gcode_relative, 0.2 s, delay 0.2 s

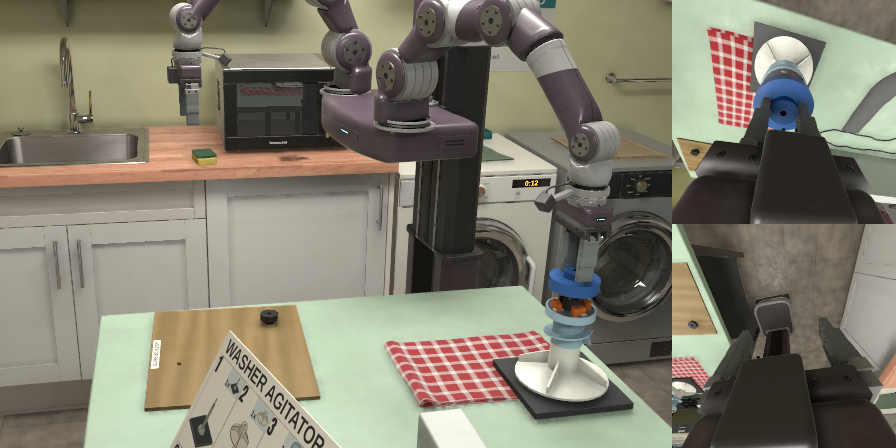R 458 -166 357, 0 -1 -100, 0 -100 1, 94. L -71 653 234, 0 0 -100, 6 100 0, 38. Base. Camera 734 1714 761, -31 -89 -34, -95 32 2

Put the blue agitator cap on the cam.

T2 G91 G1 X-0.1 Y-0.4 Z-1.9 A0.0 B0.0 C0.0 S0.1
